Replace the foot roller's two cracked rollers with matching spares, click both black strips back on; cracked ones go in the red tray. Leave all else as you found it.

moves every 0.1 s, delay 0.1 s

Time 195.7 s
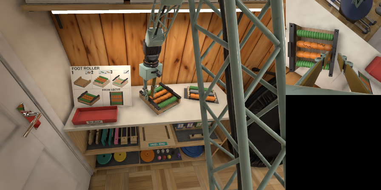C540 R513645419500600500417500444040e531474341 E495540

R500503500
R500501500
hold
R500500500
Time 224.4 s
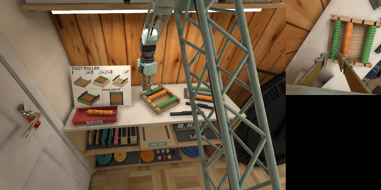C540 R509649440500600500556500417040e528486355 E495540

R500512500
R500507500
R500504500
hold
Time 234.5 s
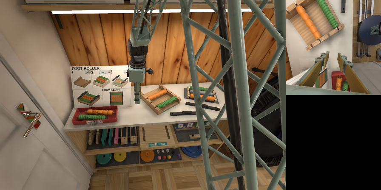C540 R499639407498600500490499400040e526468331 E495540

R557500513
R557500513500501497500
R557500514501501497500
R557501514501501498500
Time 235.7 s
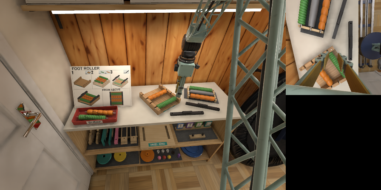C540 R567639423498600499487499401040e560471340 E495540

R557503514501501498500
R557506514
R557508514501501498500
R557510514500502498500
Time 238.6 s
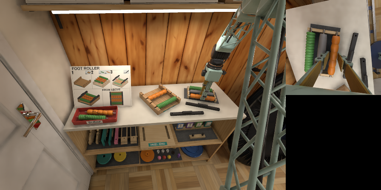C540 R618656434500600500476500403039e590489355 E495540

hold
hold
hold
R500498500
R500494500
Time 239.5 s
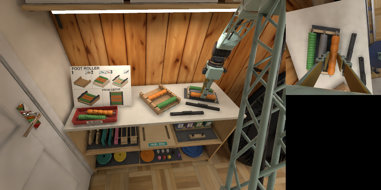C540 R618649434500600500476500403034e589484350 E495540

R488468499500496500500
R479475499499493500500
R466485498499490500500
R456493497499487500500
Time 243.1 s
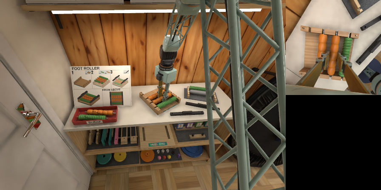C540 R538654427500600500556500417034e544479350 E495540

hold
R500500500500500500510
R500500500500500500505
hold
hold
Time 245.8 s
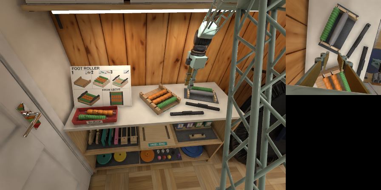C540 R595640448498600499504499400040e577487357 E495540

R552511519501514498500
R549512518501513498500
R544512517501512498500
R536511514501510498500
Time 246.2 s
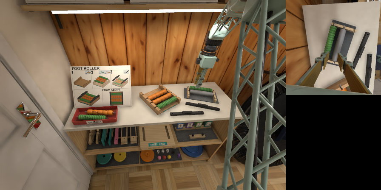C540 R613643455499600499487498401040e586494362 E495540

R527509510502507498500
R515505506502504498500
R506503503
hold
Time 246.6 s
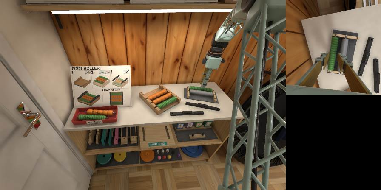C540 R625647460499600499475499403040e593501365 E495540

R500500500
hold
R500500500500500500500
hold
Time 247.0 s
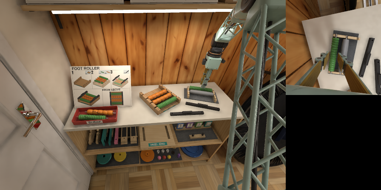C540 R626647460500600500476500403040e593500365 E495540

hold
R498501500
R497502501500501500500
R497506501
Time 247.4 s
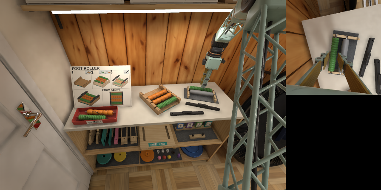C540 R625647460500600500475500403040e593500365 E495540

R497509501
R498513500
R499514500
R500514500
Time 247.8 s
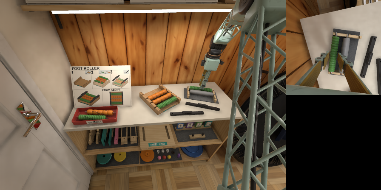C540 R624652460500600499475499403040e593503367 E495540

R500511500
R500507500
R500504500
hold
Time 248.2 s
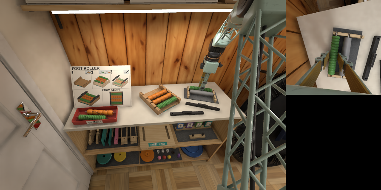C540 R624656460500600500475500403040e594504368 E495540

hold
hold
hold
R500500500500500500460
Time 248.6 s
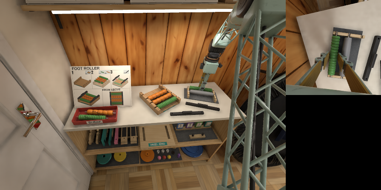C540 R624656460500600500475500403040e594504368 E495540

hold
hold
hold
R500499500
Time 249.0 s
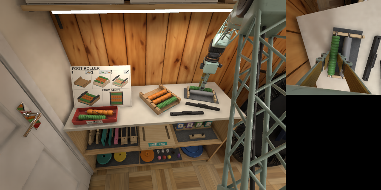C540 R624656460500600500475500403034e594504368 E495540

R500497500
R500490500
R500481500
R499473499
R497468498
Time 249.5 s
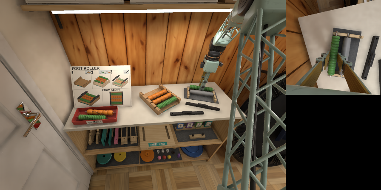C540 R624651460500600500475500403034e593501366 E495540

R491472495500498500500
R483483490500495500500
R472491486500492500500
R462492483500490500500
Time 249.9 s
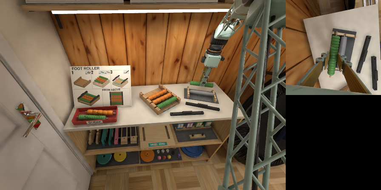C540 R619642457500600501479501402034e588493360 E495540

R453491483500489500500
R448493485499488501500
R446495488499487501500
R447496491499487501500
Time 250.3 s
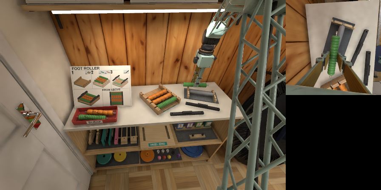C540 R599639450501600502496502400034e576485355 E495540

R446498493500487501500
R445500495500487502500
R445501497500487502500
R445502498500487502500
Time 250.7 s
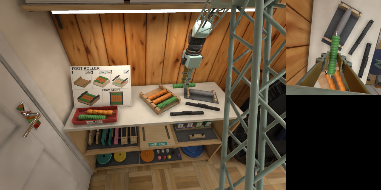C540 R577638448501600503515503401034e564481353 E495540

R444503499500487502500
R444504500500487502500
R445505502500487502500
R445506502500487502500
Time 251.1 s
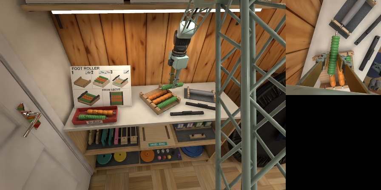C540 R553640447500600503534503406034e552481353 E495540

R447505503501488502500
R449504503501488502500
R456502503501489502500
R466501503501492502500
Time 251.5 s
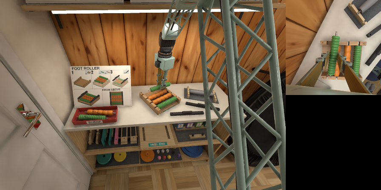C540 R531642448499600503550504413034e541483354 E495540

R478499503501495502500
R488498502
R496498501500499501500
hold
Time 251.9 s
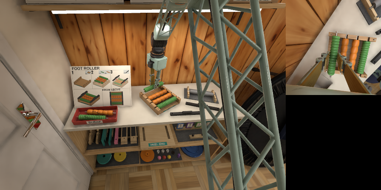C540 R523642449497600504555505417034e538484355 E495540

hold
hold
R500500500
R500502500
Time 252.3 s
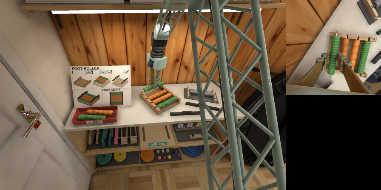C540 R523642449497600504556505417034e538484355 E495540

R500505500
R500509500
R500512500
R500515500
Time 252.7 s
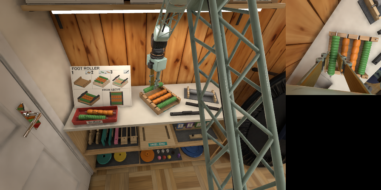C540 R523645449497600504556505417034e538485356 E495540

R500517500501500500500
R500516500
R500513499
R500510499
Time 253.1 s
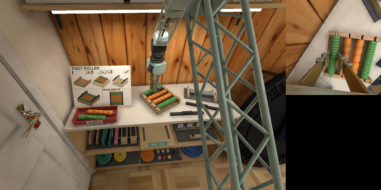C540 R523652449497600504556505417034e537488359 E495540

R500507500
R500503500
hold
R500500500
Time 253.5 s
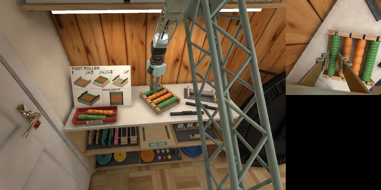C540 R523654449497600505556505417034e537489360 E495540

hold
hold
R500500500500500500510
R500500500500500500505
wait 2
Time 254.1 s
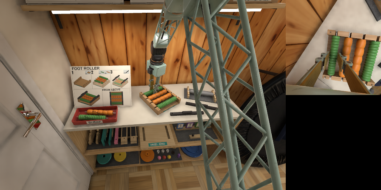C540 R523654449497600504556505417040e537489360 E495540

R500499500
R500496500
R500489500
R500480499
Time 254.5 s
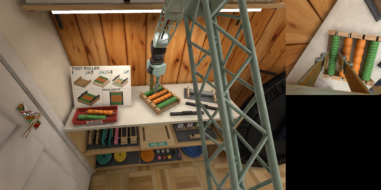C540 R523652449497600505556506417040e537488359 E495540

R502474496
R505471492499502500500
R510476484499504500500
R516485474499506500500
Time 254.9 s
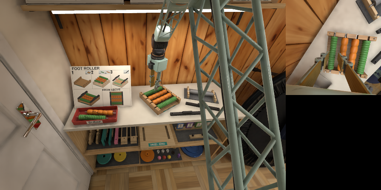C540 R525641446497600505553505416040e539481352 E495540

R524493465499508499500
R531498460498510499500
R536499457498511499500
R539500457497511499500
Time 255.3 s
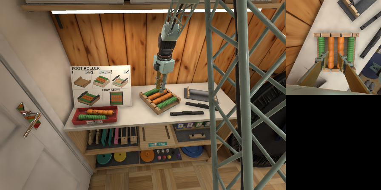C540 R537639430498600505541505409040e545473342 E495540

R541500459497511499500
R543501461497512499500
R544504461497512499500
R545509464497511499500
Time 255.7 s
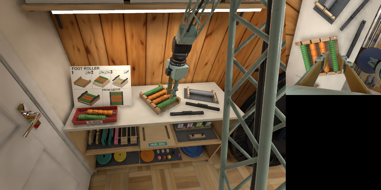C540 R555640413498600504525504403040e555466333 E495540

R546516466497511499500
R545521469497511498500
R540522473497510498500
R532521479497507498500
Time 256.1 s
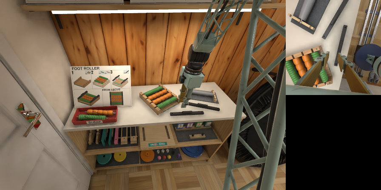C540 R573647400498600502510502401040e565466332 E495540

R522516486498505498500
R512510493
R505504497
hold
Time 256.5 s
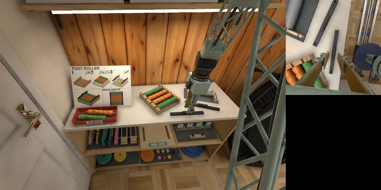C540 R579652396499600500506500400040e569468334 E495540

hold
hold
R500501501
R499503500
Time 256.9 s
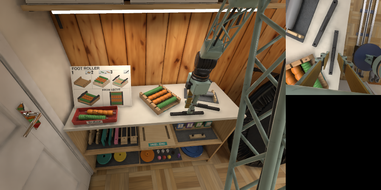C540 R579652396500600500506500400040e568468334 E495540

R499506500
R500509500
R500511500
R500511500
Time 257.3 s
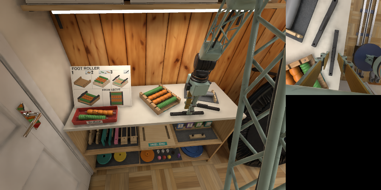C540 R579655396500600500506500400040e568469336 E495540

R500508500
R500504500
R500501500
hold
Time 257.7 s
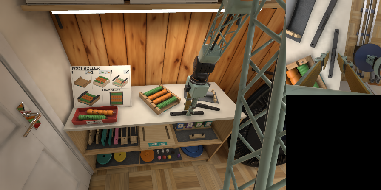C540 R579658396500600500506500400040e569471338 E495540

hold
R500500500500500500460
hold
hold
hold
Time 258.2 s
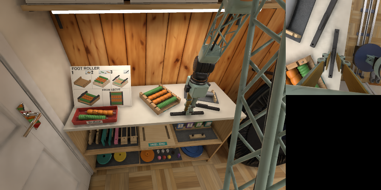C540 R579658396500600500506500400019e569471338 E495540

hold
hold
R500499500
R500496500
R500489499
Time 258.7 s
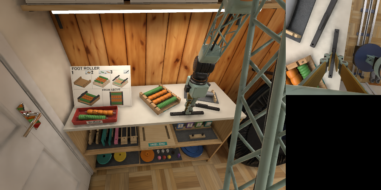C540 R579658396500600500506500400013e569471338 E495540

R500479498500501500500
R496469498500504500500
R491464501500507500500
R486463509499511500500
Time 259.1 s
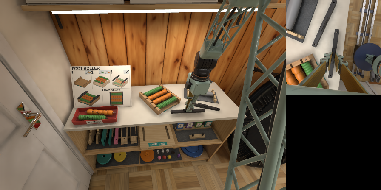C540 R578648396500600501502501400013e566465328 E495540

R482468520499515501500
R481477530499518501500
R481487535499519501500
R481495538500520501500
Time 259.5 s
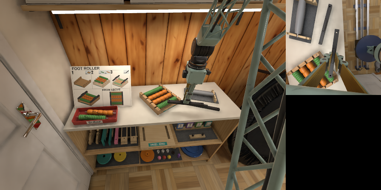C540 R571636404501600500480500402013e561464328 E495540

R481500538501520501500
R482501537501520500500
R483502536502520500500
R483504537502520501500
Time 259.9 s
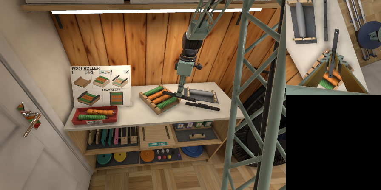C540 R563635420501600498452499412013e557469337 E495540

R484506537502520501500
R484508537501520501500
R484510535501519500500
R486510531502516500500
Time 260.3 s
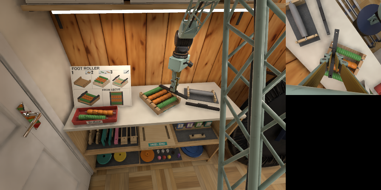C540 R556637435500600498428499430013e554477348 E495540

R489509525502513500500
R493507516502509501500
R496504509502505501500
R499502503
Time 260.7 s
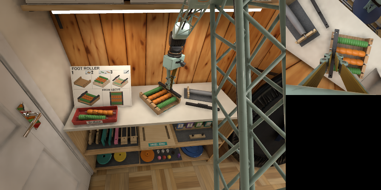C540 R552641444500600499418499443013e553482354 E495540

R500500501501501500500
hold
R500499500500500500500
R500500500
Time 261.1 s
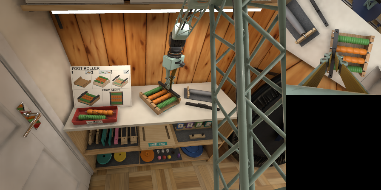C540 R552641445500600500417500445013e553482354 E495540

hold
R502501501
R504501503
R506502504
R505502504
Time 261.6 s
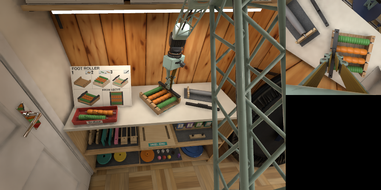C540 R553641445500600500417500444013e553483354 E495540

R504503503
R503502502
R502503501
R500504500
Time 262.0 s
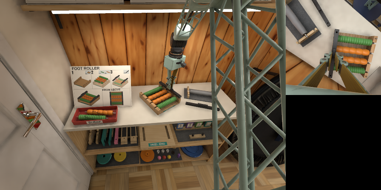C540 R555643447500600500417499444013e554484356 E495540

R499506500
R500507500
R500508500
R500508500
